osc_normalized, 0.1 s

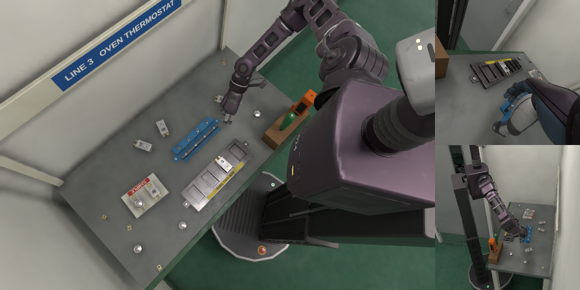R 265 -254 897, -1 0 -100, 19 98 0, 48, tips 13 9 104, 20 69 105, 6 69 105, -8 34 56, -19 34 49. Base. Camera 275 194 1824, 1 -32 -95, -97 -23 6

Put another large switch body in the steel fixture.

[0.062, -0.119, -0.021, -0.001, 0.002, 0.088, -0.18, 0.000, 0.000, 0.000, 0.000, 0.000, 0.000, 0.000, 0.000, 0.000, 0.000, 0.000, 0.000, 0.000, 0.000, 0.000, 0.000, 0.000, 0.000]
